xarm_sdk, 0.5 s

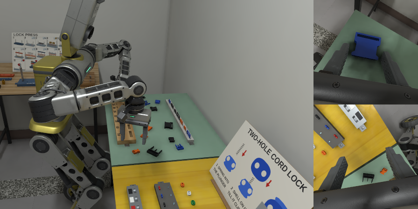R 381 -410 222, 0 -1 -100, -98 17 0, 70. L 180 334 16, -35 55 -75, 84 54 0, 59. Base. Camera 454 -1239 790, 0 89 -45, 100 3 7
right.set_servo_cartesian([380.7, -409.6, 221.6, -180.0, -0.4, -100.0])
right.set_gripper_position(541)
left.set_servo_cartesian([179.7, 334.4, 15.9, 179.9, -41.1, 122.7])
left.set_gripper_position(454)
base.move(0.0, 0.0, 0.0)

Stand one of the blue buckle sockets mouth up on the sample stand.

right.set_servo_cartesian([380.8, -409.6, 222.1, -179.9, -0.4, -100.0])
left.set_servo_cartesian([179.6, 334.3, 16.1, 180.4, -41.2, 122.3])
left.set_gripper_position(276)
base.move(-0.2, 0.0, 0.0)
